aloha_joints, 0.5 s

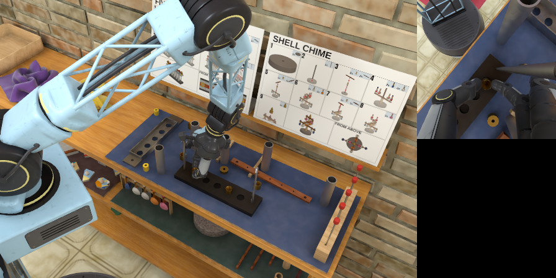R joints 21 54 27 115 -23 32 -40, 571 57 60, -27 17 -95, 51 86 1, 18, tips 0 -22 175, 30 103 173, 0 19 177, -30 103 173. Torso joints 594. Camera 79 -702 1078, 42 58 -70, 82 -57 1
[0.366, 0.945, 0.465, 2.006, -0.406, 0.559, -0.693, 0.12, 0.000, -0.022, 0.175, 0.030, 0.103, 0.173, 0.000, 0.019, 0.177, -0.030, 0.103, 0.173, 0.594]

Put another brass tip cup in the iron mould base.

[0.362, 0.954, 0.459, 2.002, -0.409, 0.552, -0.693, 0.02, 0.000, -0.010, 0.171, 0.030, 0.109, 0.169, 0.000, 0.000, 0.170, -0.030, 0.109, 0.169, 0.594]
